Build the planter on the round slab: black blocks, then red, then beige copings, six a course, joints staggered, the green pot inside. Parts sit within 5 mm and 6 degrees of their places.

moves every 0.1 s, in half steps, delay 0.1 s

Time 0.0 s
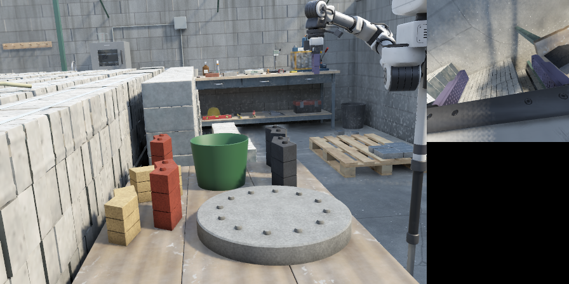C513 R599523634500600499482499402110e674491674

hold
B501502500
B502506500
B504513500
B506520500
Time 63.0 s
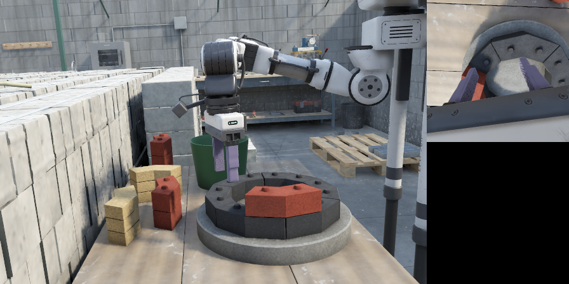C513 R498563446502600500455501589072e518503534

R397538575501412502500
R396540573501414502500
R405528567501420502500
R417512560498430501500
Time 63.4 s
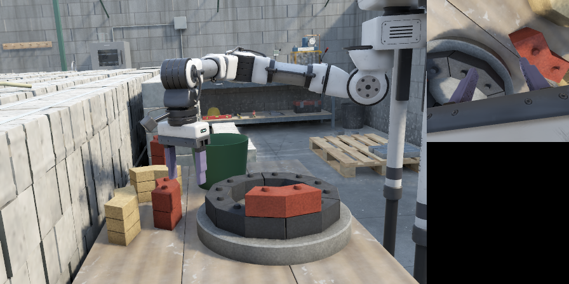C513 R477571462502600500412501548072e518511541

R440502543498448501500
R462500527501468502500
R483500512501484502500
hold
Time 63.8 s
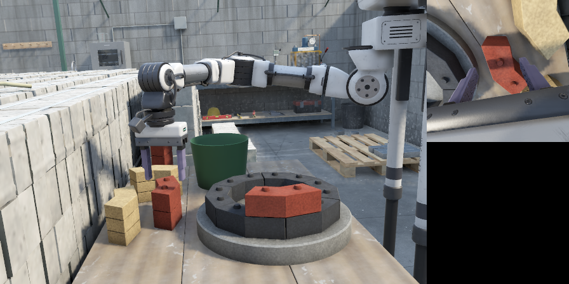C513 R468571469501600500403501522072e518513543

R500500500
hold
R500504500
R499522498
R499546498
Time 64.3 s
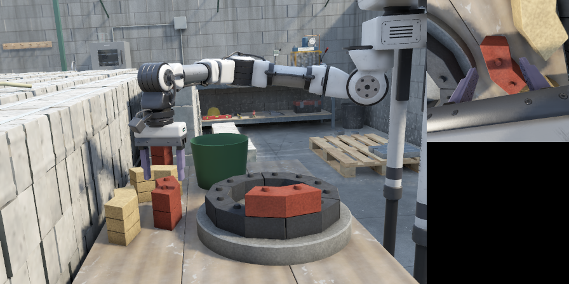C513 R468572469501600500403501522072e518514543

R499560498
R498562501500502500465
R500546500
R500528500
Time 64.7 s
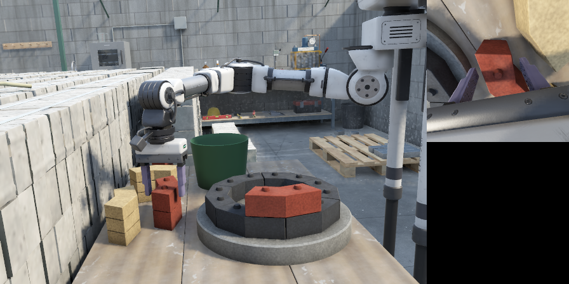C513 R468585468501600500403501523072e517520543

R500512500
hold
hold
hold
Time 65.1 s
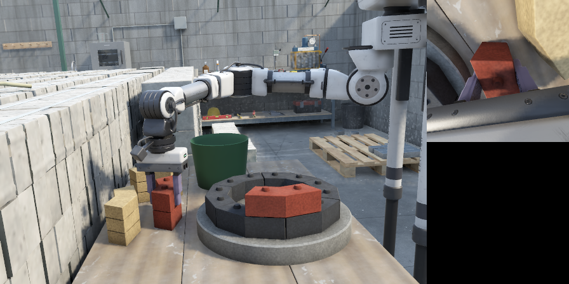C513 R468586468501600500403501523050e517520543

hold
R500490500
R502476499
R507448497
R517424495503502501500
R540406487503506501500
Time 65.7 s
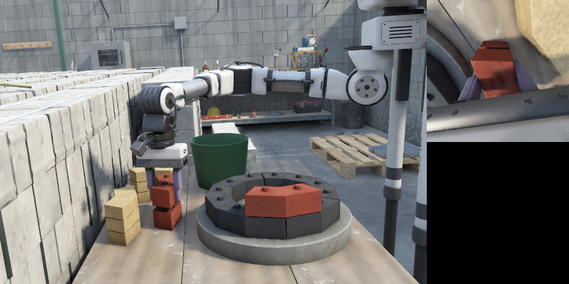C513 R469580468501600499403501523050e518516543

R564404477500512500500
R591420468500516500500
R610440461502518499500e507468501
R619466457502520499500e504476494
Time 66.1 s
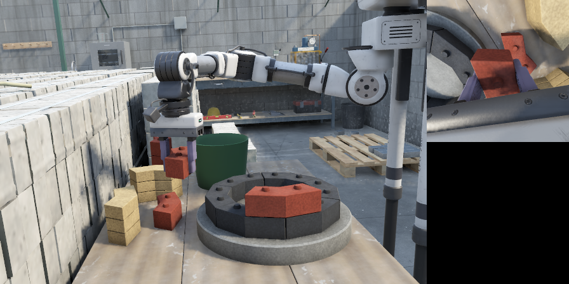C513 R486561461500600499406501534050e520507545

R621484457502520499500e503476486
R621494457502520499500
R621496457501520497500
R621498457501520497500
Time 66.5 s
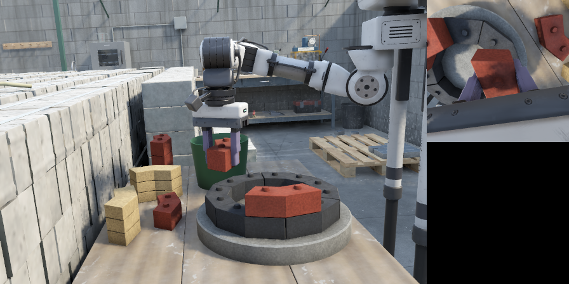C513 R511560452501600500412501548050e520502541

R621498457502520499500
R623498456502520499500
R621500457502520499500
R611502459501520497500
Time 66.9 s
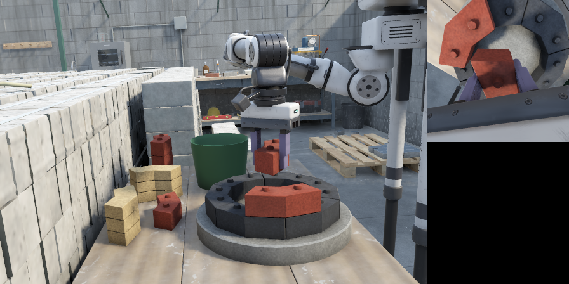C513 R533560444501600500419500559050e520497531

R596502465501518497500e495504439
R571500474501512497500e489526450
R546498485501506497500e492524466
R521496493500504500500
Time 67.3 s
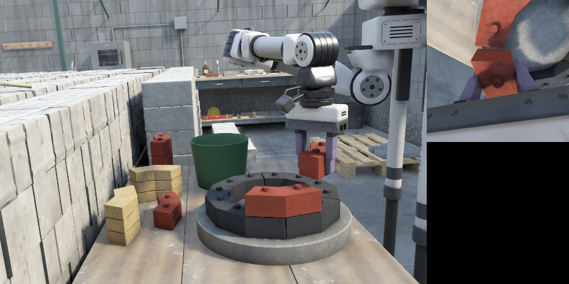C513 R550560438501600501426501567050e519499521

hold
R500496500502500499500
hold
hold
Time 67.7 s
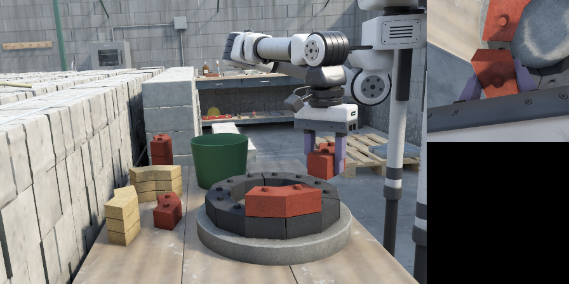C513 R552560437501600501427500568050e519499520

R500518500
R499540498
R496552502
R493550503
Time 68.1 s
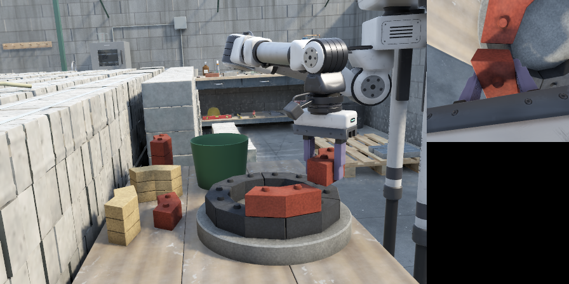C513 R552566437501600501427500568050e518502520

R493540505
R495532504500500500522
R498522501
R500512500
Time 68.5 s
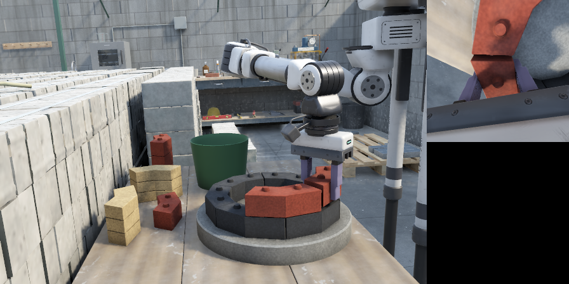C513 R551576438501600500427501568050e517506520

R500506500
hold
hold
hold
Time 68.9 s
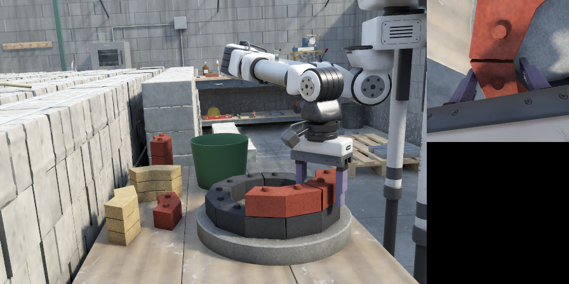C513 R551576438501600501427501568072e517506520

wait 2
R500490500
R500476500
R500452500
R501436502
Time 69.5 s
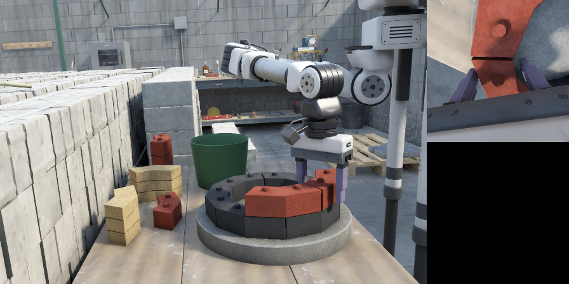C513 R551573438501600501427500568072e518504520

R501434502
R496444506
R484466518500498500500
R468484538502494499500
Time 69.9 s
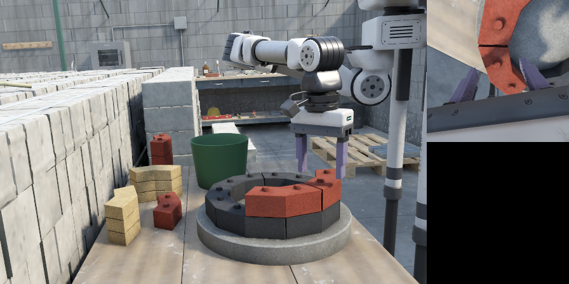C513 R549560439501600501426500568072e519498524

R448496562502492499500
R432500579500490500500e503524599
R422502592500488500500
R419502596500488500500
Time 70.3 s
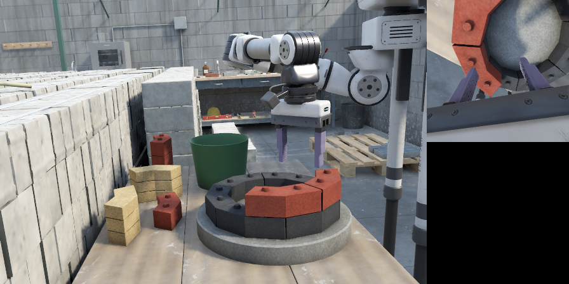C513 R538559452501600501422501563072e520502543

R420500598500488500500
R419500596500488500500
R417500597501488502500
R419502596501488502500
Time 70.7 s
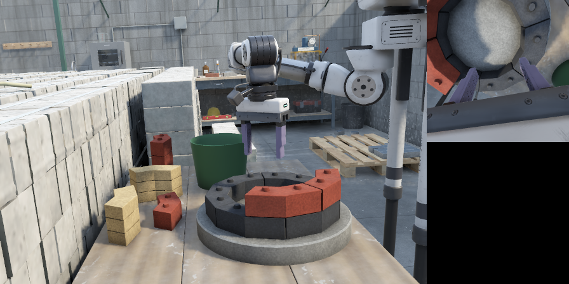C513 R520559475501600500416501555072e527507564

R420500598500486500500
R420500598500486500500
R419500596500488500500
R419500596503488501500e533518547
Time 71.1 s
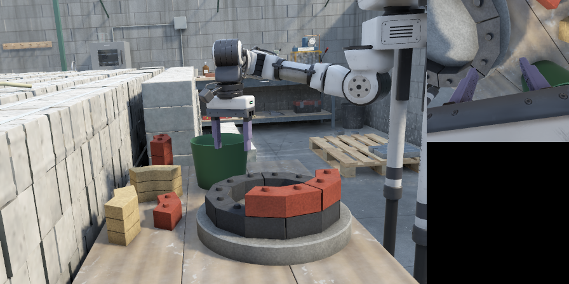C513 R505560493501600499412502548072e536511579

R419500596503488501500e527522536
R419500596501488502500e524518531
R419500596500488500500e522510525
R419500596500486500500
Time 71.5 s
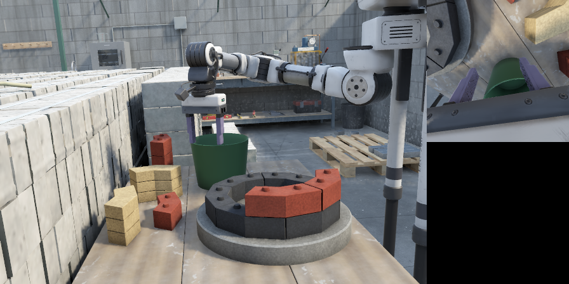C513 R486560516501600499408501539072e541515585

R419500596501486502500
R419500596501488502500
R419500596501488502500
R420500593501488502500
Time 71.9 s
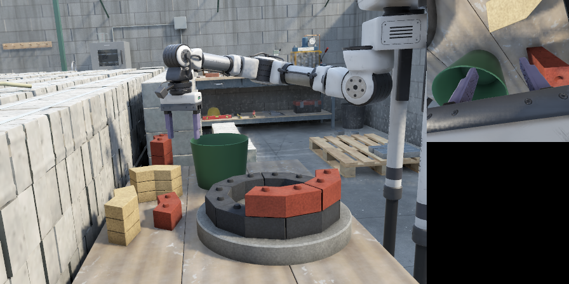C513 R472560534501600499405501531072e542516587

R426500586501488502500
R437498575501490502500
R453498553501492502500
R470500532
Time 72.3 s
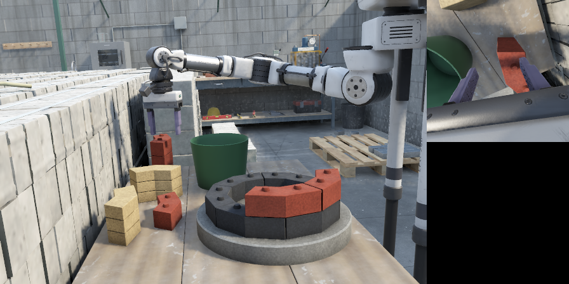C513 R458560552501600499403501524072e539516584

R484500513501498502500
R494498502500498500500
R499498498
hold
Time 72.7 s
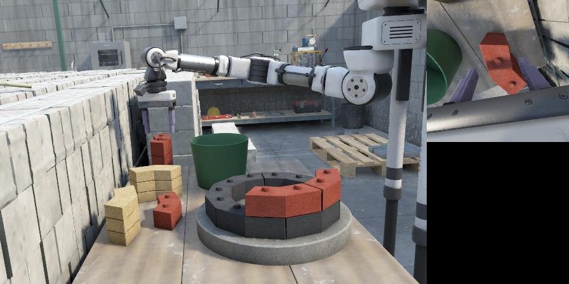C513 R455560555501600499402501522072e539515583

R499504498
R499524498
R498546496
R499560498
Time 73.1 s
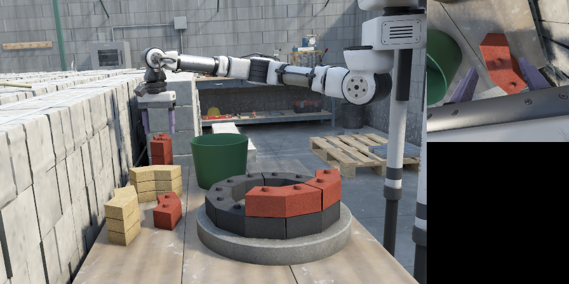C513 R455563555501600499402501522072e539518583

R499562498501500502465
R500546500
R500528500
R500512500
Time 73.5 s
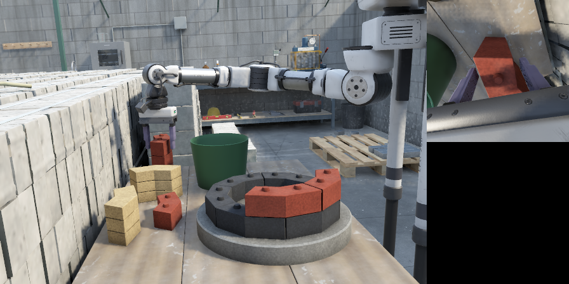C513 R455574554500600499402500522072e539523584

hold
R500500500
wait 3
R500490500
R500474500
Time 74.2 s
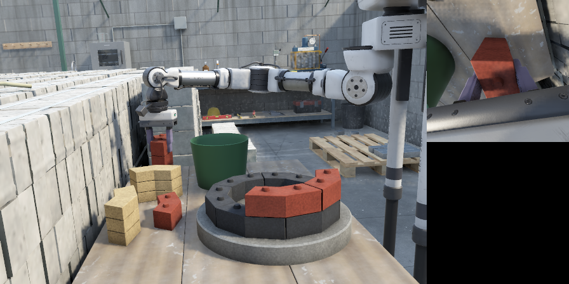C513 R455575554500600499402500522050e539523584

R501448497500502500500
R505430491502506499500
R513428470502520499500
R522442449503536501500
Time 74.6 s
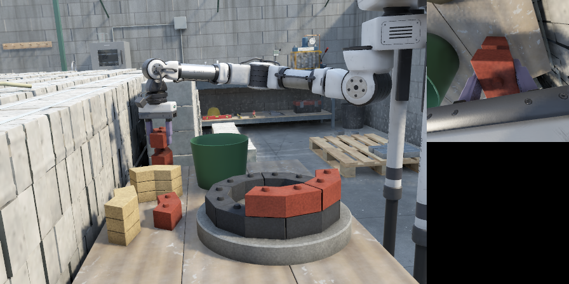C513 R456563552501600499404501528050e539517583

R533464420503556501500
R544484400502570499500e491494489
R549494387499578498500
R550498385500582500500
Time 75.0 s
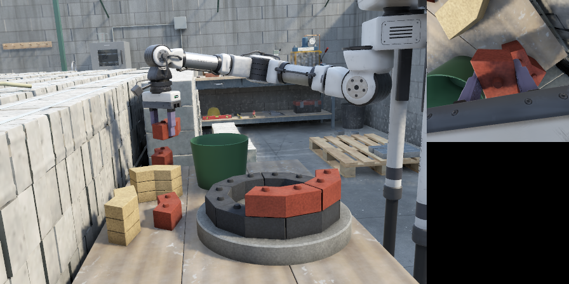C513 R464559532501600499428501569050e537515581

R551496382502584499500
R551496382501584497500
R551496382499584498500
R551496382500584500500
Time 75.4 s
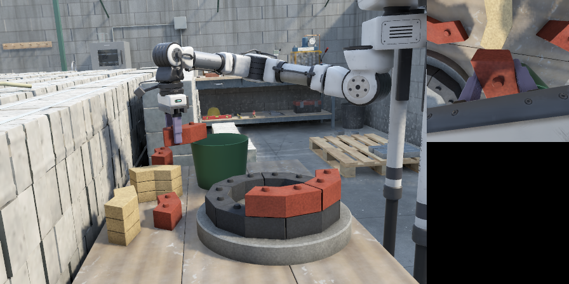C513 R474559508501600500481501598050e533512574

R553496381500584500500
R551496382499584498500
R551496382499584498500
R551496382499584498500
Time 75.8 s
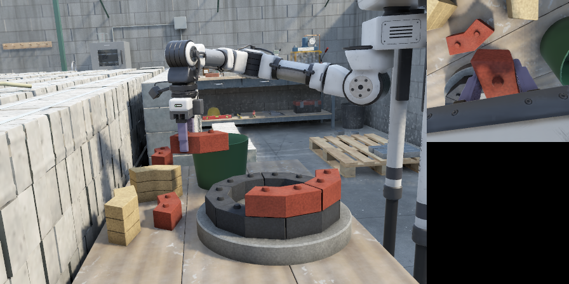C513 R484559483501600500541500591050e526507562

R553496381499584498500e470484419
R551498382499582498500e473488418
R547502391499576498500e479484415
R541506404499568498500
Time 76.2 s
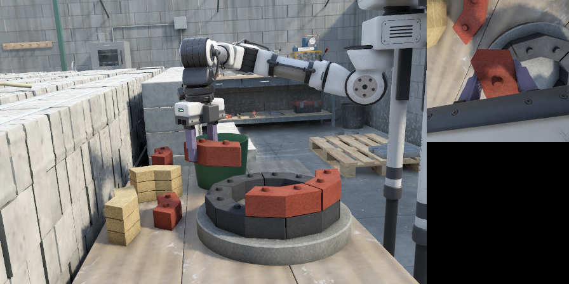C513 R494559462501600500581499559050e521503545

R531506430497550499500
R519500457497530499500
R507496482497514499500
hold
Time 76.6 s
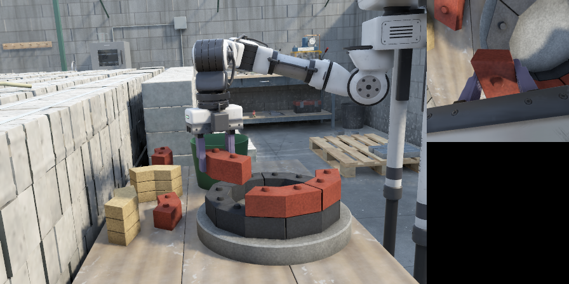C513 R499561449501600500595499531050e519501536

hold
hold
R500518500
R500538500
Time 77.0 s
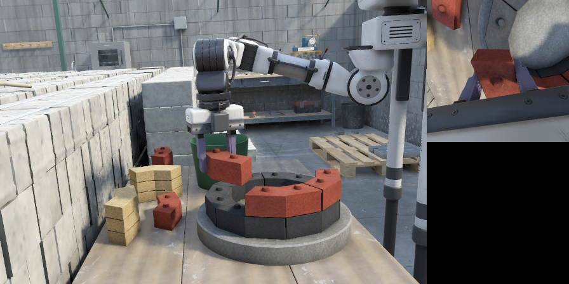C513 R499564449501600500595499530050e519502536

R503552501
R506550504
R506540504
R503532503497500499522
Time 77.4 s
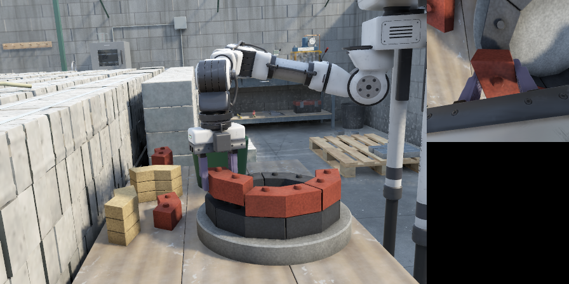C513 R500573449501600500595499530050e518507537

R503520501
R501514502
R500506500500500500500
hold
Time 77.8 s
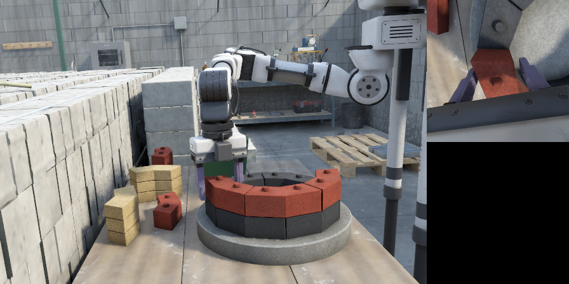C513 R500576449501600499595499530072e518509537

R500500500
hold
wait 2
R500490500
R500474500
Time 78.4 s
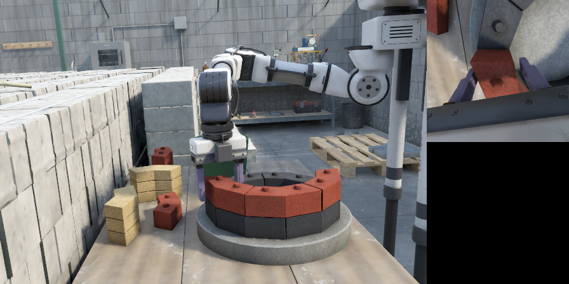C513 R500576449501600499595499530072e518508537

R500452500
R500436500
R499436503
R496450506
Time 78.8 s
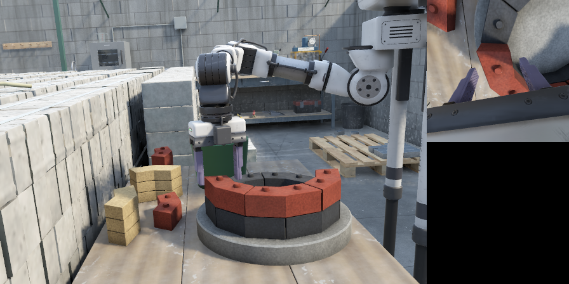C513 R500563450501600499595499530072e519502537

R481472521
R462492538
R439516561500502500500
R425538578e503534553
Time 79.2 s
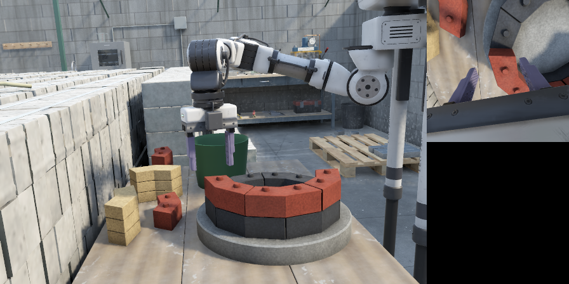C513 R493562457501600499596499530072e520502543

R416562588
R413578592
R417576586
R428564575
